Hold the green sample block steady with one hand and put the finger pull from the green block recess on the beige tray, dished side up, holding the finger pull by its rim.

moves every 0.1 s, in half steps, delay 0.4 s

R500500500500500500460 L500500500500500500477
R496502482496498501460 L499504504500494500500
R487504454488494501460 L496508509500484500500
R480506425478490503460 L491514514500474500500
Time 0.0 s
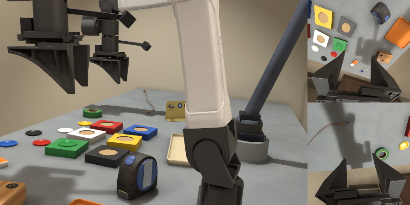C511 R477538524503600499480500402075 L470526392502600500480500402075

R473508402472488504467 L491520521500466498500
R472510391470488505500 L489524523500462498500
R469510388470488503500 L489526523500462498500
R470510390470486503500 L489524523500462500500
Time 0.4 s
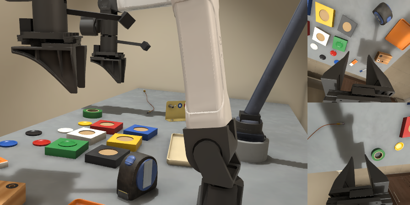C511 R476539518502600494483494402022 L469526393501600500487501401052

R468510390470486505500 L491522525500462500500
R470508390470486505500 L491522525500462498500
R469508388470486503500 L489524525500462498500
R469508386470486503500 L489526523500462498500
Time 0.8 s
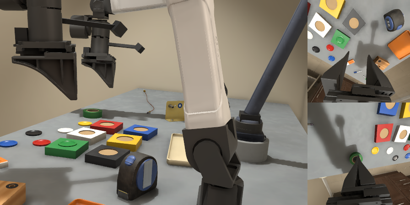C511 R470540497501597474492474404000 L467531398501600501513500401052

R469508386468488503500 L489526525500462500500
R471508388468488503500 L489524525500462500500
R473508387470486503500 L491526525500460500500
R473514387472486504500 L491526523500460498500
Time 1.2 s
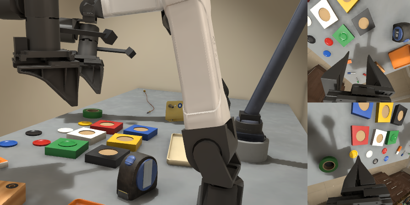C511 R464542475501589455502455411000 L465535402501600501538500408052

R474518391472488504500 L491526523501462498500
R475528393474488502500 L489524523502462500500
R473536395478490501500 L489522523500462500500
R476538409482492502500 L489522525500462498500
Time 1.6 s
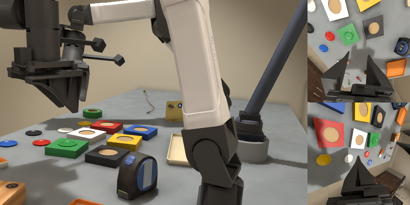C511 R458543453503578437511437423000 L463539407501600501561500421052

R486532431488494501500 L489524525500464498500
R491522455492496500500 L492524520500468498500
R496512476 L495518515500474498500
R500506490498498499500 L496512509500482500500
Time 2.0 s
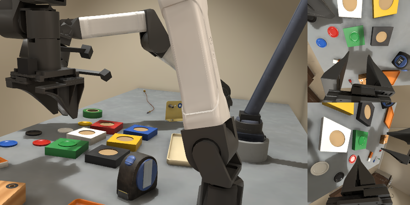C511 R452549433506566425518426435000 L460543412500600502580501440052

R499504496
hold
L500502502
hold
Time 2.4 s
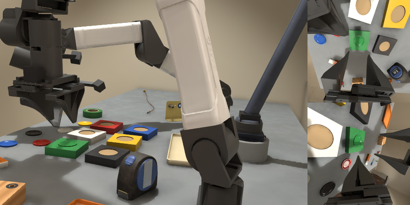C511 R450552425507563423520423439000 L459546415501600502591500458052

L500502502
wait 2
R510514500501494498500 L504516507498504500500
R516524500503488497500 L505530513499508502500
R516530500503488497500 L508540515499510502500
R515530501501492498500 L507540513499510502500
R510526500500494498500 L509538512499510502500
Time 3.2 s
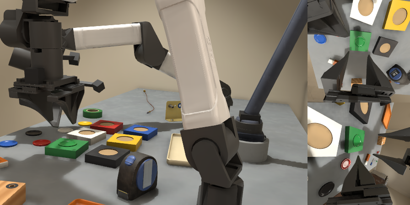C511 R450552425507563422521423440000 L458547416500600502591501459052

R506524499 L509532510499508502500
R502520501502498500500 L505522505498506500500
R501534506508500498500 L502512501
R505556511516500496500
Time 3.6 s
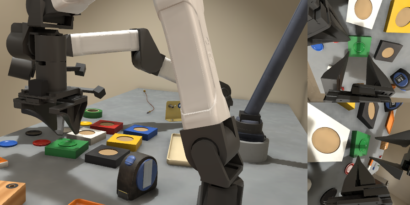C511 R453557425513564424524424440000 L460554418498600501588502453052

R505578519521500495500 L500506502
R505582521522500497500 L500506500498502500500
L500504500
hold
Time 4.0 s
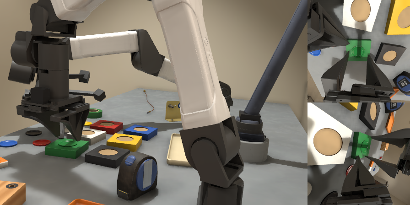C511 R453559425514563424524423441000 L460557420497600501587503451052

R505582521521500495500
hold
R507580519
L500504500
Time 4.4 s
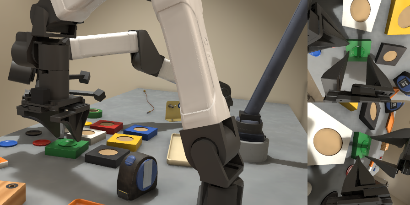C511 R453559425514564424524424440000 L460557420497600501587503450052

L500508502500500500500
L501512506502502500500
L501516504501502498500
L502520500
L509526494495500495500
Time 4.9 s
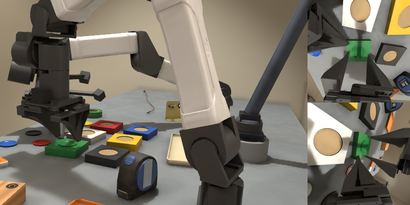C511 R453559425515564424523423440000 L460557420497600501587503450052

L513532487490500494500
L512530483490500492500
L513530485492500492484
hold
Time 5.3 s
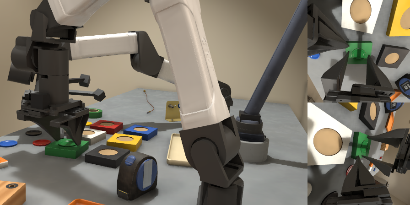C511 R453559425515563424523423440000 L460560420498600501586503450052

hold
hold
L511528485
L508520490493500496496
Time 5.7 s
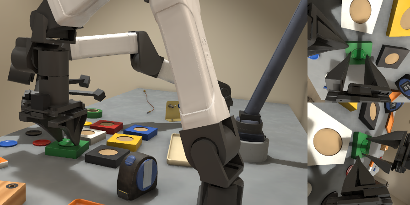C511 R453559425515563424523423440000 L460560420498600501587502450039

L507508494495502497500
L501498496498500499500
L500486498500500500500
L500468502
L499454502
L496446501
L499450502
L498468499
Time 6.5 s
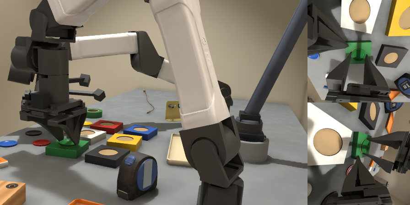C511 R453559425515563424523423440000 L461559420499600501586502450039

hold
hold
hold
L526494506500510502500
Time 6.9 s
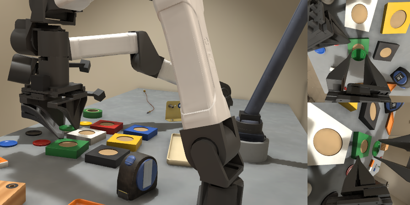C511 R453559425515563424523423440000 L460550420499600501586502450039

L556492509500520502500
L585492513498530500500
L598492514498534500500
L607496516498538500500
L606502514498538500500
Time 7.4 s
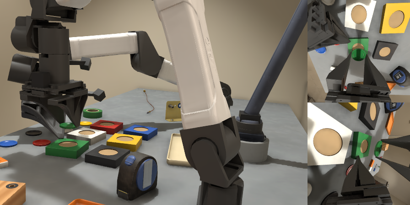C511 R453559425515563424523423440000 L462549421498600502585502448039

L604506514498538500500
L606506514498538500500
L607506516498538500500
L607510516498538500500
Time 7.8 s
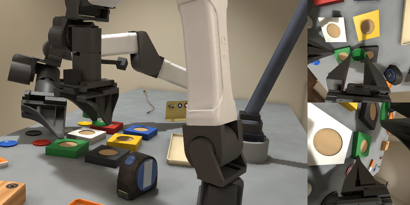C511 R453559425515563424523423440000 L480548424499600501572502430039

L606516514498538500500
L606524512498536500500
L598534514498534500500
L583542511498530500500
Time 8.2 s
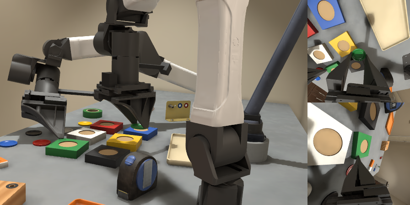C511 R453559425515563424523423440000 L501549427499600500551501414039

L553544506498518500500
L523544501498508500500
L506536501
L501530498
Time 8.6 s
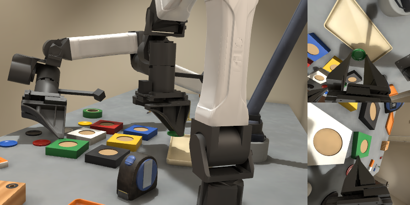C511 R453559425515563424523423440000 L522554430499600500528500404039

L496524493497500503500
L495524487493500504500
L494526485
hold
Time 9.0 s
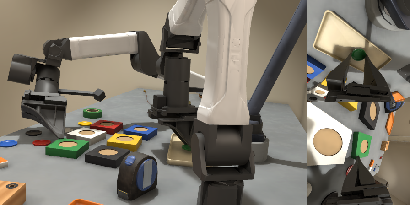C511 R453559425515563424523423440000 L529562431500600499520499402039

hold
R504558516516500498500 L498514490494500501500
R502540510512500497500 L497506495496500501513
R504538509512500497500 L499506496498500500500
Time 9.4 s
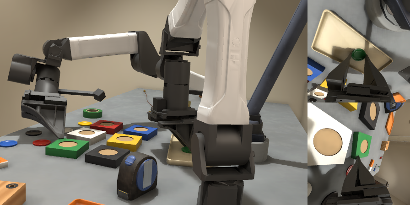C511 R453559425515563424523423440000 L528563431499600500520500402039

L498506499
L498504499499500502500
R502532510510500500500 L498500500
R504494509506500501500 L497478503
R512450509504500501500 L497450505500500500500
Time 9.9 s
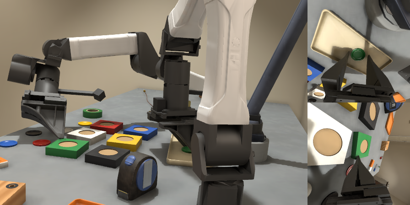C511 R453559425515563424523423441000 L529562431500600499520499402052

R527418520503498503500 L497424505
R540404532501498506540 L499410504502500501523
R543412535501500506540 L500418502
R534434531501502506540 L500436498
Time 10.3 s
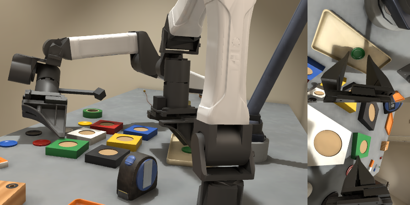C511 R454557426516563424521422441000 L529560431500600498520498402052

R519466520501500504540 L501462498
R506490509500500500527
L500494500
R500502502
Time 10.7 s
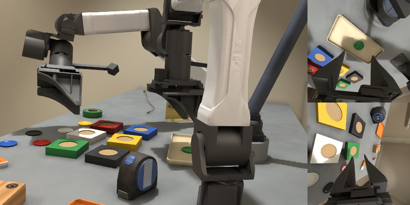C511 R462540431515563424523423440041 L528545432499600499520499402075

hold
hold
hold
hold
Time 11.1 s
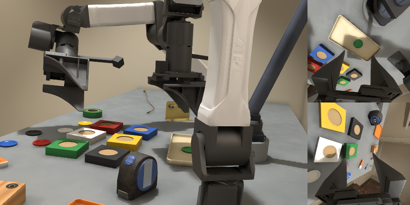C511 R463538432515563424523423441075 L528542431499600499520499402075

hold
hold
hold
hold
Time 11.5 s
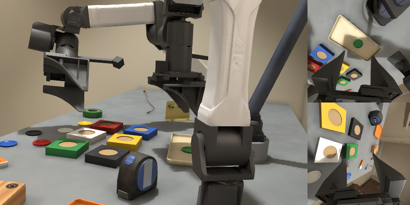C511 R463538432515563424523423440075 L528542431499600499520499402075

hold
hold
hold
hold
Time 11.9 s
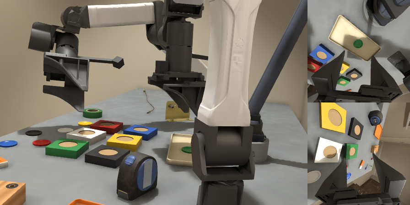C511 R463538432515563424523423440075 L528542431499600499520499402075

done
